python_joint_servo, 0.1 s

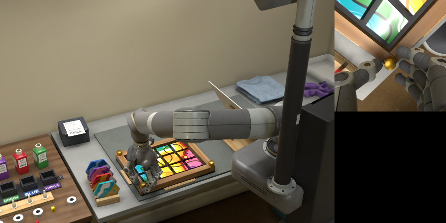R joints -85 71 -64 108 59 71 119, 474 307 67, 0 0 -100, -90 -43 0, 32, tips 0 -27 175, 30 20 177, 0 28 179, -30 21 177. Torso joints 838. Base. Camera -825 1214 1363, 67 -53 -52, -63 -78 -1
arm.servo_j([-1.479, 1.245, -1.120, 1.891, 1.026, 1.238, 2.071])
arm.gripper.move(0.032)
arm.move_thumb(0.000, -0.027, 0.175)
arm.move_index(0.030, 0.020, 0.177)
arm.move_middle(0.000, 0.028, 0.179)
arm.move_ring(-0.030, 0.021, 0.177)
torso.move(0.838)
base.move(0.000, 0.000, 0.000)

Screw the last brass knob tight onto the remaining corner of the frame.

arm.servo_j([-1.442, 1.179, -1.058, 1.892, 0.990, 1.154, 1.672])
arm.move_thumb(0.000, -0.029, 0.176)
arm.move_index(0.030, 0.025, 0.177)
arm.move_middle(0.000, 0.027, 0.178)
arm.move_ring(-0.030, 0.024, 0.177)
torso.move(0.837)
